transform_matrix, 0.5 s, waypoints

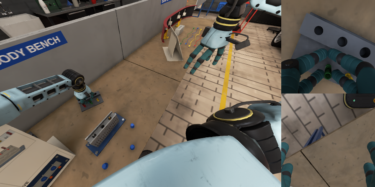R 314 -420 328, 0 0 -100, 0 100 0, 112, tips 19 -66 131, 19 66 131, -19 66 131, -19 -66 131. L 594 126 48, 18 11 -98, 51 -86 0, 0, tips 19 7 131, 19 -8 131, -19 -13 131, -19 13 131. Base. Camera 120 -35 569, 55 -27 -79, -45 -90 0
right matrix: -1.000 0.000 -0.002 0.314 0.000 1.000 0.002 -0.420 0.002 0.002 -1.000 0.328; gripper: 0.112; thumb: 0.019 -0.066 0.131; index: 0.019 0.066 0.131; middle: -0.019 0.066 0.131; ring: -0.019 -0.066 0.131
left matrix: 0.842 0.507 0.185 0.594 0.496 -0.862 0.106 0.126 0.213 0.002 -0.977 0.048; gripper: 0.000; thumb: 0.019 0.007 0.131; index: 0.019 -0.008 0.131; middle: -0.019 -0.013 0.131; ring: -0.019 0.013 0.131
base: 0.000 0.000 0.000

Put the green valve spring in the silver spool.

right matrix: -1.000 0.000 -0.001 0.314 0.000 1.000 0.001 -0.420 0.001 0.001 -1.000 0.328
left matrix: 0.842 0.507 0.185 0.594 0.496 -0.862 0.106 0.126 0.213 0.002 -0.977 0.064; thumb: 0.019 0.002 0.128; index: 0.019 0.000 0.127; middle: -0.019 -0.004 0.128; ring: -0.019 0.004 0.128
